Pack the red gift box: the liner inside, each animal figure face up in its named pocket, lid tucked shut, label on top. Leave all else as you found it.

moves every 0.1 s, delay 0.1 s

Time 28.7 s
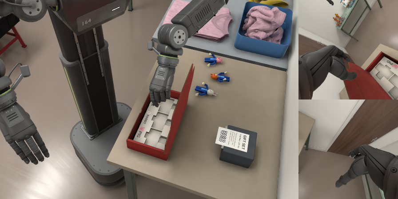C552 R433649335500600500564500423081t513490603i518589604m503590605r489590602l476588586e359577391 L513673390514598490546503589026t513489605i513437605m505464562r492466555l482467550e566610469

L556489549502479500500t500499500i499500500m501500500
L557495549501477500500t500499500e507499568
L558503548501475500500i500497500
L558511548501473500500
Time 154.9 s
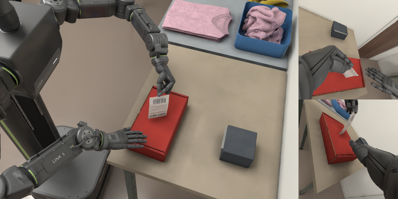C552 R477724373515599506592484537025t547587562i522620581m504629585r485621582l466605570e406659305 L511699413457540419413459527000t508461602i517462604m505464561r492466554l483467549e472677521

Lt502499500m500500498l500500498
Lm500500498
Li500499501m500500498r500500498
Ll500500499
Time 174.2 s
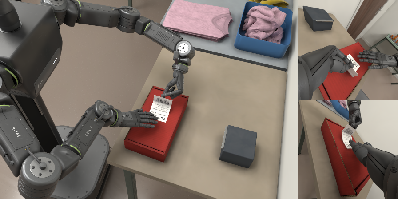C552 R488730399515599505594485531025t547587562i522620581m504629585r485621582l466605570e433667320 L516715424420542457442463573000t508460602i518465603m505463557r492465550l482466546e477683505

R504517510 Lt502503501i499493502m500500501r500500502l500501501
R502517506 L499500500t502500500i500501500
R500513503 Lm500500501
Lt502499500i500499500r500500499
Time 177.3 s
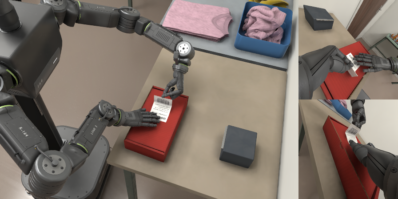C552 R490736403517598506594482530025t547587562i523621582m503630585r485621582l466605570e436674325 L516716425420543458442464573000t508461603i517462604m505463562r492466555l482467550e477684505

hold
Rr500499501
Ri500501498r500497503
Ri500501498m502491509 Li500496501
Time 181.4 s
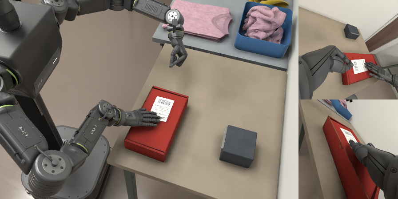C552 R490736403518598506594482530025t547587562i522620581m504629586r485622582l466605570e436674325 L524703454445539426418459539000t508462603i517461604m505463562r492466555l482467550e463675533

hold
hold
hold
hold
Rm502489511
hold
hold
hold
Rm502489510
hold
hold
hold
hold
Rm502489511
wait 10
Rm502489510
hold
Rm501488510
hold
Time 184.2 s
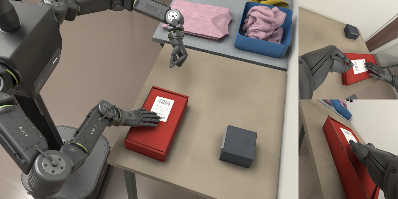C552 R490736403517598506594482530025t547587562i522620581m504629585r485622582l466605570e436674325 L524703454445539426418459539000t508462603i517461605m505463562r492466555l482467550e463675533

hold
R499496504m502487511 L495495504500495499500t502504501i500495501
R502490510m502488511 L491490510500491499500t502518503i499483504
R506490521m502488511e519492518 L488485515500487499500t500534502i499467503
R508495530 L486483516500486500500t502536500i499466501r500500501
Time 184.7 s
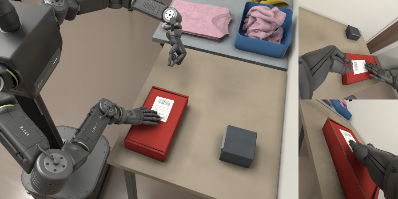C552 R491734405517598505594482530022t547587562i522620581m503623591r485622582l466605570e437673326 L523701456450540423415460534002t509472605i517451607m505463562r492466555l482467550e461674535

R507505525m502495505 L487484516500487500500i498474497
R504512515m502496504 L488486514500488500500t502512498i498485497
R501513505m502496504 L492490509500492500500t502504499
R500509502m503495504 Li499495498
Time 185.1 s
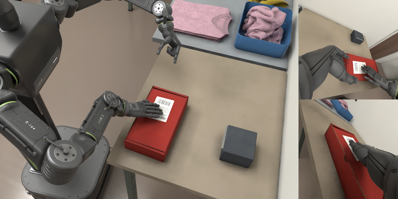C552 R493735412517598505594482530023t547587562i522620581m503624590r485622582l466605570e443673333 L520696461463540416411460521045t510502604i515424607m505463562r492466556l482467550e453669543

R502501504m503496504 Li499496498
R504494510m503497504 Li499496498
R508492522 Lt501500501i499496498
R509495530m503496504e520495527 Li499496498
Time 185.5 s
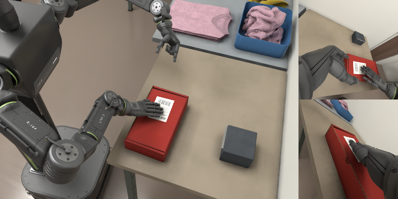C552 R494735414517598505594482530024t547587562i522620581m504626589r485622582l466605570e444674334 L519695461464540415411460519046t512502604i513423607m505463562r492466556l482467550e451667545

R507503525m502498502 Li499497498
R503510514
R500511504m500499500 Li500497498
R499507500m500498501 Li500496498
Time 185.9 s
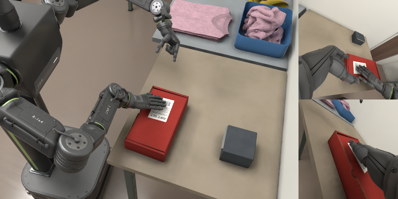C552 R496735422516599505594483530024t547587562i522620581m505627588r485622582l466605570e449674341 L519695462464540415410460519046t513502605i512423607m505463562r492466556l482467550e451667545

R499496499m501498502 Li500496498
R497484499m500497503 Li500496498
R488474496
R476467493m499500500 Li500497498
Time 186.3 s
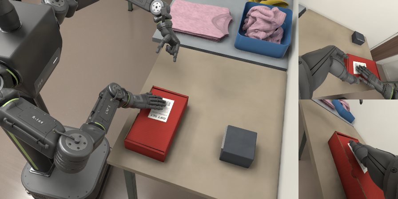C552 R496733422516599505594483530024t547587562i522620581m505626588r485622582l466605570e449674342 L519695462464540415411460519046t513502605i513423607m505463562r492466556l482467550e451667545

R466465491m499502498e494479483 Li500497499
R462464490m499502497 Li500497498
R460465489m500502498 Li500496498
R460466490m500501499 Li500496498
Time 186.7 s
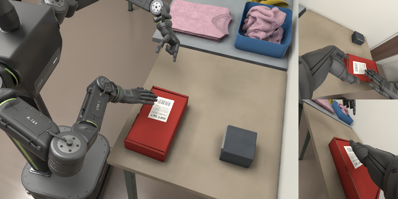C552 R486722419516599505594483530024t547587562i522620581m504628586r485622582l466605570e447668336 L519695461464540415410460519046t513502605i513423607m505463562r492466556l482467550e451667545

R464469490e494475489 Li500496498
R469474492e497471493 Li500496498
R479483494e499475497 Li500496498
Re499486498 Le502498499
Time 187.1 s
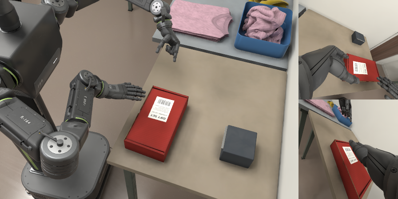C552 R475712417516599505594483530025t547587562i522620581m504629586r485622582l466605570e445661332 L519695461464540415411460519046t513502605i513423607m505463562r492466556l482467550e451668545

Li500497498
Li500497499
Li500497499
Li500496498
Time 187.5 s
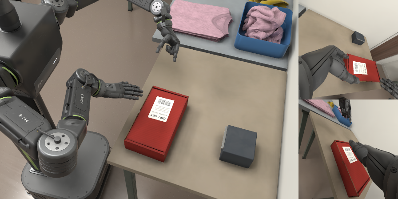C552 R473711416515599505594484530025t547587562i522620581m504629586r485622582l466605570e445657332 L519695461464540415411460519046t513502605i513423607m505463562r492466556l482467550e451667545

L498499500i500496498
Li500496498
Li500496498
Li500496498
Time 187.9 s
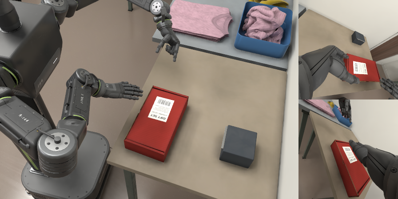C552 R473711416515599505594484530025t547587562i522620581m504629586r485622582l466605570e445657332 L519695462464540415410460519046t513502605i513423607m505463562r492466556l482467550e451667545

Li500497498
Li500497498
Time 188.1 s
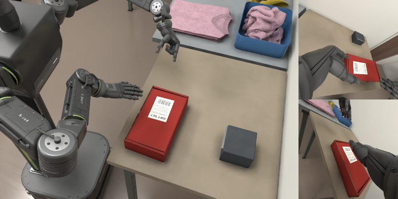C552 R473711416515599505594484530025t547587562i522620581m504629586r485622582l466605570e445657332 L519695462464540415411460519046t513502605i513423607m505463562r492466556l482467550e451667545

Li500497498
Li500496498
Li500496498
Li500496498
Li500496498
Li500497498
Li500497498
Li500497498
Li500496498
Li500496498
Li500496498
Li500496498
Li500497498
Li500497498
Li500497498
Li500496498
Li500496498
Li500496498
Li500496498
Li500496498
Li500497498
Li500497498
Li500497498
Li500496498
Li500496498
Li500496498
Li500496498
Li500497498
Li500497498
Li500497498
Li500496498
Li500496498
Li500496498
Li500496498
Li500497498
Li500497498
Li500497498
Li500496498
Li500496498
Li500496498
Li500496498
Li500496498
Li500497498
done
